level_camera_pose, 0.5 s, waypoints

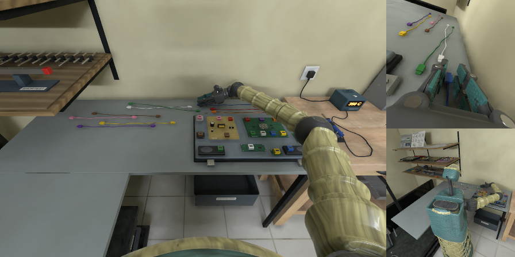R 51 595 905, -91 42 9, 10 0 100, 24. Base. Head -12 42. Camera 1486, 0 67 74, 100 0 0
R513649476409542509510500600024 B500500500 E500500

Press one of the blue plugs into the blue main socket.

R513649476409541509510500600000
